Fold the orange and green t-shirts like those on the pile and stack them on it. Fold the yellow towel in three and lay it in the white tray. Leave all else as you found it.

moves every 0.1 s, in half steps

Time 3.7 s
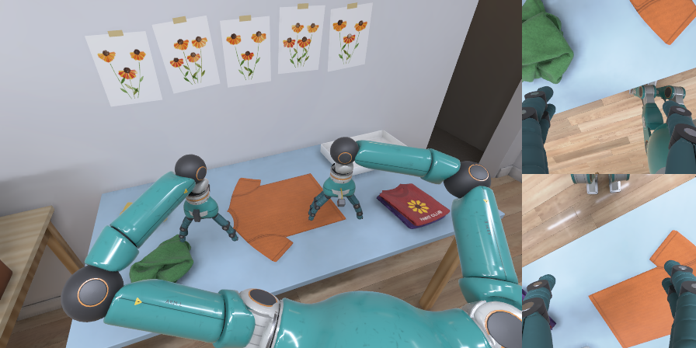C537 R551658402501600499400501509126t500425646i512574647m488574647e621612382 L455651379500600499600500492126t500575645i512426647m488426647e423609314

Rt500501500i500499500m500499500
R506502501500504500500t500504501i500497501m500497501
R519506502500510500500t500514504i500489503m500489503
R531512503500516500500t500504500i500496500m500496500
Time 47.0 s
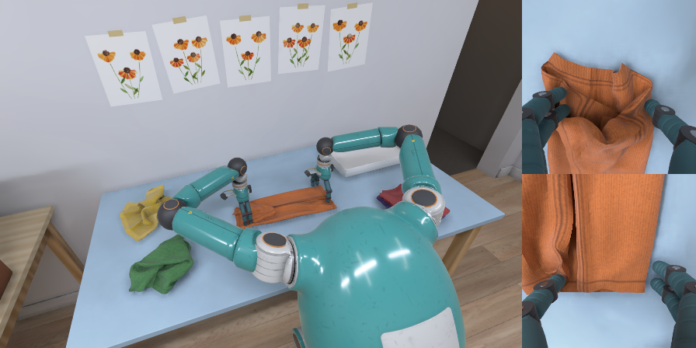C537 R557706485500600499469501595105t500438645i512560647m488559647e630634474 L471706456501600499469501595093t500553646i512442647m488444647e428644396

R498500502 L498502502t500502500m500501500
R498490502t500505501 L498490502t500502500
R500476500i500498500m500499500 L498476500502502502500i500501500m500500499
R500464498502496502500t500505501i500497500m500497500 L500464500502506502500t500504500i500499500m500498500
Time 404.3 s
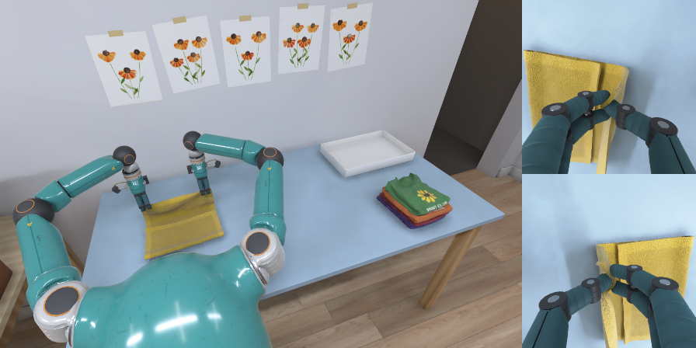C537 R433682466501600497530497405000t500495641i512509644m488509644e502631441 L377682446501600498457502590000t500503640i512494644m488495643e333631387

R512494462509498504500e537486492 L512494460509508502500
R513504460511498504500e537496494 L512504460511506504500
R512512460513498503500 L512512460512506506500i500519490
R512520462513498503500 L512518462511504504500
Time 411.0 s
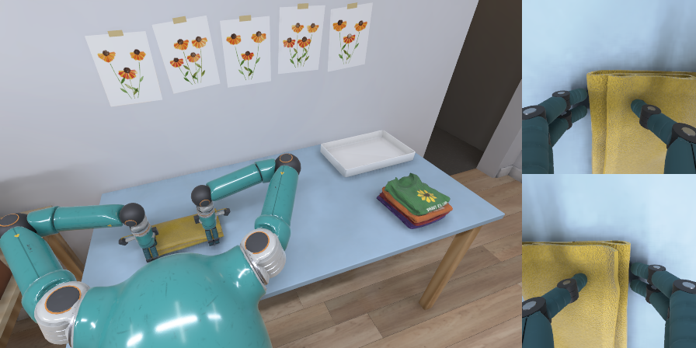C537 R442705428495599516534516407052t500465645i512534646m488534646e516637440 L390705410495599516467483593052t500535645i512466646m488466646e323636379

Rt500503500i500497501m500497501 Lt500497500i500503500m500504500
R499506504t500508499i500495500m500495500 L499506504t500488498i500509499m500509499
R497506507t500517496i500487498m500487498 L497506507t500475493i500519496m500519496
R497506507t500529490i500477494m500477494 L497504507t500465486i500528492m500527492
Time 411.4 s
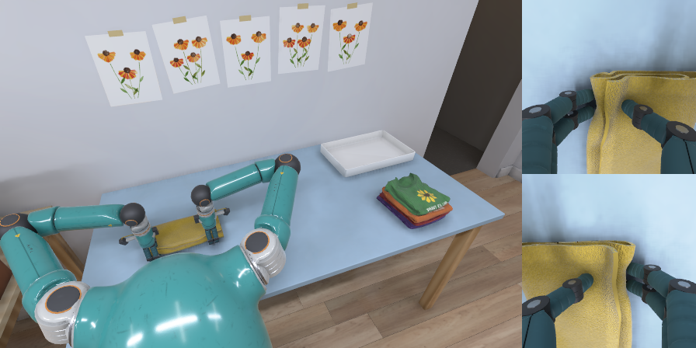C537 R441706429495599516534517407032t500476643i512525645m488525645e516637440 L390706411495599516467483593022t500518641i512479644m488479644e323637379

R499504504t500532486i500473491m500473491 L497502505t500471487i500525492m500525492
R499502504t500524490i500479493m500479493 L497502505t500483494i500516496m500516496
R497502507t500511498i500489498m500489498 L497502505t500491498i500510499m500510499
R497502507t500505500i500494500m500493500 L497504505t500494499i500507499m500506499
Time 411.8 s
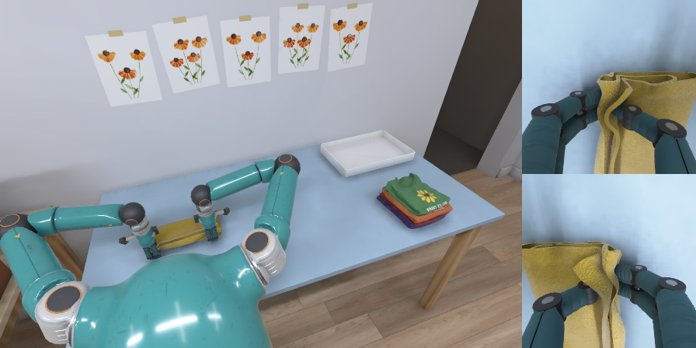C537 R441706430495599516534517407002t500493639i512512643m488512643e515638440 L389706412495598517467483593007t500510641i512486644m488486644e322637379

R499504506t500506499i500492499m500492499 L497504507t500493498i500509498m500508498
R499506506t500505499 L497504507t500493498
R497506507t500508497i500491497m500491497 L497504507t500490497i500511497m500510497
R497506507t500515493i500485494m500485494 L497506507t500480490i500519493m500519492
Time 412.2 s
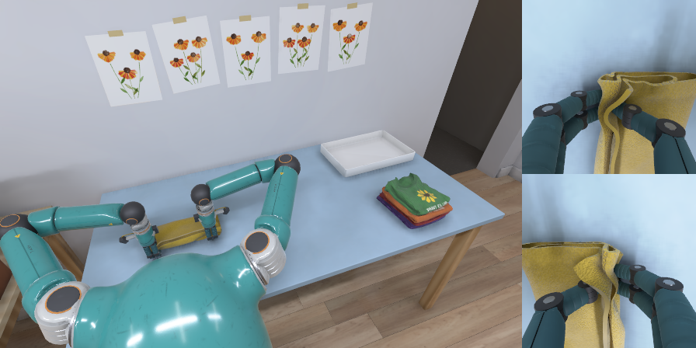C537 R440706431495599516533517407002t500492640i512512644m488512644e515638440 L389706413495598517467482593006t500510642i512487644m488487645e322637379

R497506507t500518490i500482492m500482492 L497506507t500477487i500521491m500521490
R498506509t500520488i500480491m500480491 L497506507t500477486i500522490m500522489
Rt500521488i500480491m500480491 L497506507t500476486m500522490
R499504506i500480491m500480491 L497504505
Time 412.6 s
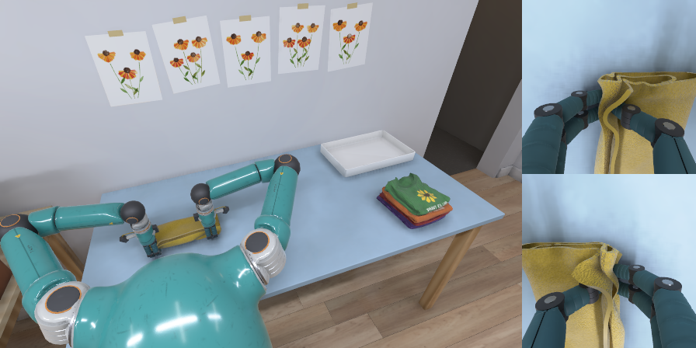C537 R440706431495599516534517407001t500493640i512511644m488511644e515638440 L389706414495598517467483593005t500509641i512487644m488487645e322637379

L497506505
R499506504m500479490
Rt500521487
Ri500479490
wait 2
R499498506 L497496507
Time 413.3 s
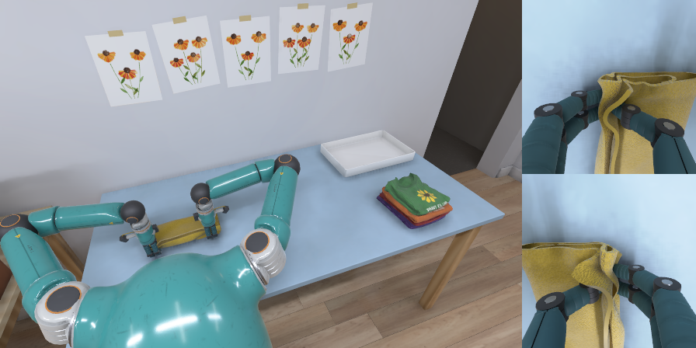C537 R440706432495599516534517407000t500493641i512511644m488511644e515638440 L389706414495598517467483593005t500509641i512487644m488487645e322637379

R497486513 L494484512498500502500
R494472520 L492470518
R493462524502502502500 L491460525i500523490
R492458527500502502500t500522487 L490458529500502500500
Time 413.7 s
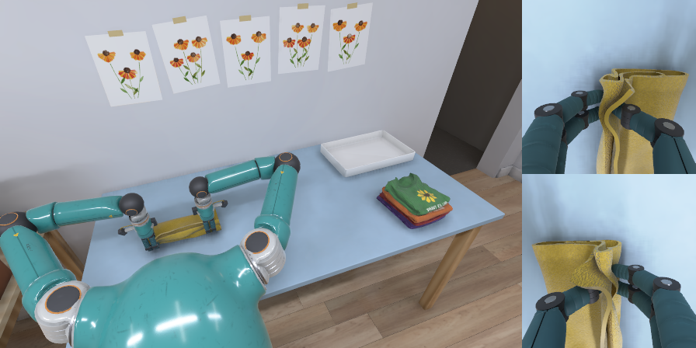C537 R439701436494598517533517407000t500493641i512510644m488510644e515636440 L387700418494599516467483593005t500510642i512487645m488488645e323634379

R491458531 L491460531498502500500
R491460533500500498500 L489460533i500523489m500522489
R491462533m500479490 L489460533
R489462531498500500500 L489460533
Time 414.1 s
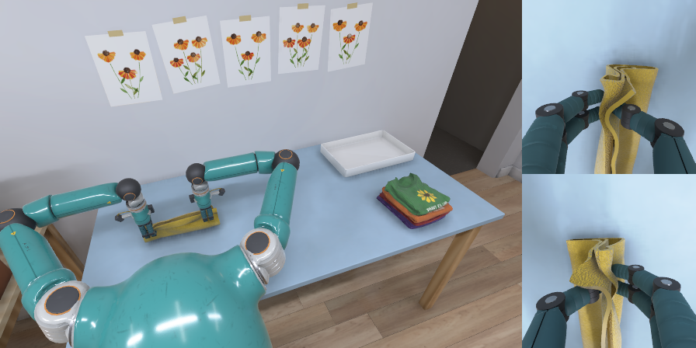C537 R437693442495599516533517407000t500493641i512510644m488511644e514632439 L385692424494599515468484593005t500510642i512487645m488488645e324631379

R489462531498502500500 L489462531498502500500
R491460531 L489462531e506480501
R490460529 L489460531
R492460527498500498500 L491460531500502500500
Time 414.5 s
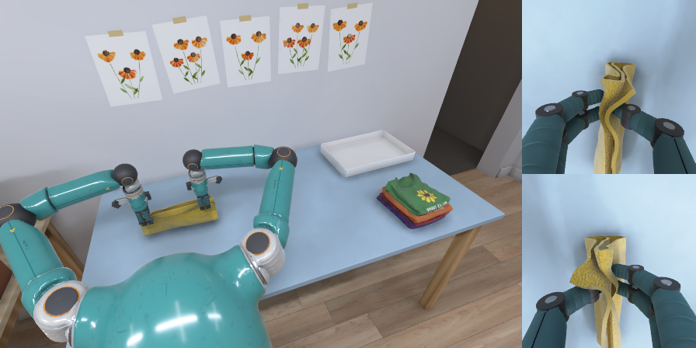C537 R434683450495599515532516407000t500493641i512510644m488510645e512629439 L383682432494599514468485594005t500510642i512487645m488488645e326627380

R492460527498502498500e487478497 L491460531
R492458527 L491458531498502498500
R493456524 L492456527
R494454520500502500500 L491454523
